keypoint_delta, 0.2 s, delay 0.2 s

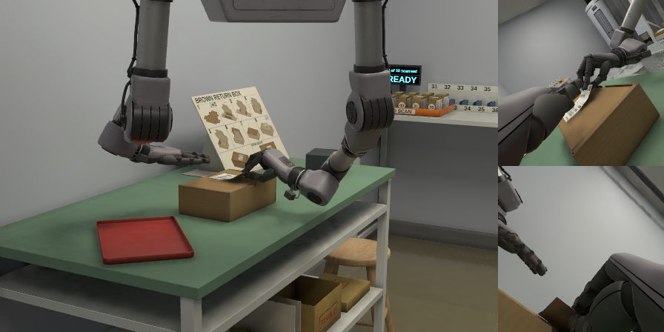R -4 420 1937, -78 37 50, -31 -93 20, 0, tips 15 36 123, 20 47 124, 5 46 124, -12 43 55, -28 40 51. L -180 439 1855, 33 91 24, -73 41 -55, 28, tips 56 -104 74, 30 -141 100, 5 -153 102, -20 -145 98, -44 -122 86. Base. Camera 1379, 0 21 98, 100 0 0

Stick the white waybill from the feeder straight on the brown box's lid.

R500500499t502517494i499490496m500494496r500499501l500500500 L513500522484504493493505498i500497496m500500500r500500500l500500500
